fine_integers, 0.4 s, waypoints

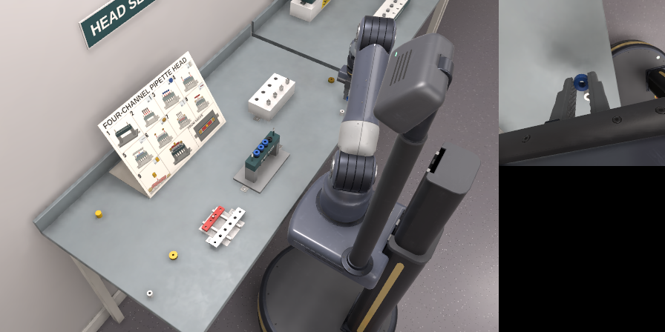R 255 -464 56, 0 0 -100, -100 0 0, 18. Base. Camera -111 793 1262, 33 -51 -79, -84 -55 1
25515,-46404,5559,22236,-22142,16,1845,0,0,0

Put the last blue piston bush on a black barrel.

29065,-34580,12825,22254,-22169,-44,0,-3,-2,-2
